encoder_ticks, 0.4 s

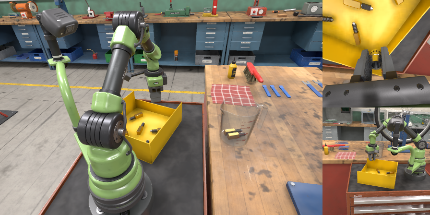R joints -40 45 89 -14 53 50, 278 231 110, 0 0 -100, 42 91 0, 21. Camera -64 -323 504, 46 69 -57, 81 -58 -4
1597,2559,3066,1892,2652,2621,21

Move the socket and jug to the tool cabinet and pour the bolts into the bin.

1747,2521,3135,1896,2617,2752,0
